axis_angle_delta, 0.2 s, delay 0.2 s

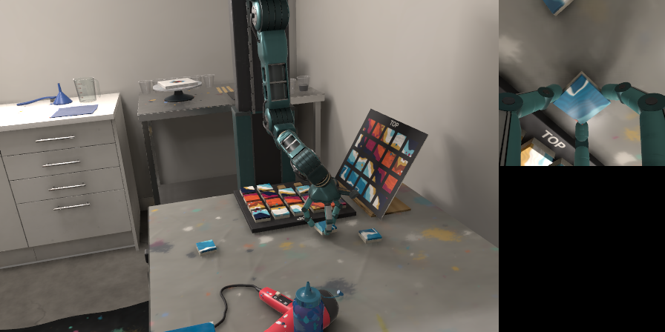R 363 82 35, 0 0 -100, 41 -91 0, 58, tips 0 -37 152, 32 19 152, -33 19 152. Base. Camera 1455 -319 705, -92 15 -37, 18 98 -6

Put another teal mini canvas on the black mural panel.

position: -3.0 3.0 4.2; rotation: -0.04 -0.02 1.00 9.7; gripper: 4.3; thumb: 0.0 0.5 -0.1; index: -0.7 -0.4 -0.2; middle: 0.8 -0.4 -0.2
base: 0.0 0.0 0.0
